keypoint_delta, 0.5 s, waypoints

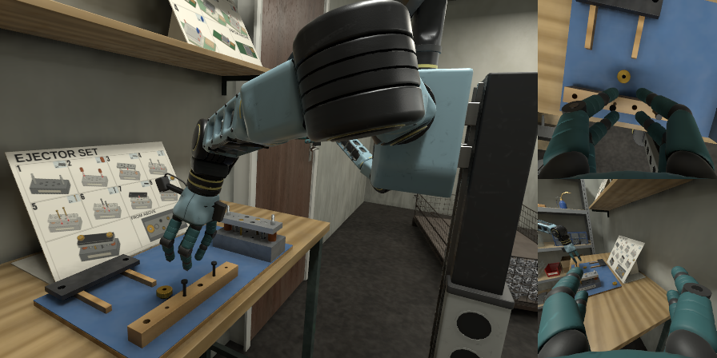R 109 68 1184, -82 7 -56, -56 -2 83, 112, tips 19 -66 131, 19 66 131, -19 66 131, -19 -66 131. L -143 260 533, -26 96 9, 31 -1 95, 22, tips 19 19 131, 19 -19 131, -19 -19 131, -19 19 131. Base. Camera 1226, 1 20 98, 100 -4 0

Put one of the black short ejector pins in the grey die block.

R500500500 L490509477498499502499499492t500500500i500500500m500500500r500500500 B500500500
